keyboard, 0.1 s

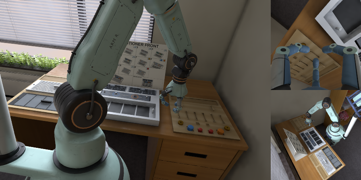R 219 479 605, 1 100 0, -14 0 99, 38, tips 0 -27 133, 23 14 132, -23 13 133. Base. Camera 562, 4 54 84, 100 -7 0

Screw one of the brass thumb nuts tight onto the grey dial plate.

> d10 f4 s7 q1 x1
